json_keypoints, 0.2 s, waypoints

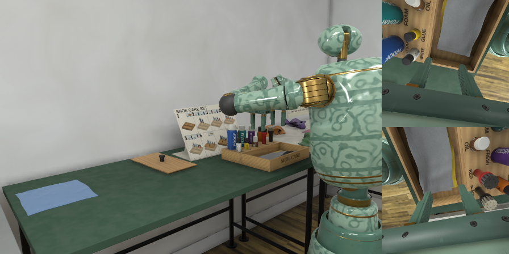R 426 -75 187, 0 1 -100, 100 0 0, 50. L 432 81 185, 1 0 -100, -100 0 -1, 50. Base. Camera -498 1273 466, 76 -62 -18, -64 -77 -3
{"right": {"points": [426.5, -77.1, 306.6, 391.2, -75.4, 186.6, 461.5, -75.3, 186.6]}, "left": {"points": [430.8, 81.2, 305.0, 396.8, 81.4, 184.6, 466.9, 81.4, 185.3]}, "base": [0.0, 0.0, 0.000]}

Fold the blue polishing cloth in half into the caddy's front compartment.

{"right": {"points": [426.8, -75.5, 306.5, 391.5, -74.0, 186.6, 461.8, -73.8, 186.5]}, "left": {"points": [431.3, 82.9, 304.6, 397.1, 82.8, 184.4, 467.2, 82.8, 184.9]}, "base": [3.9, 12.3, 0.002]}
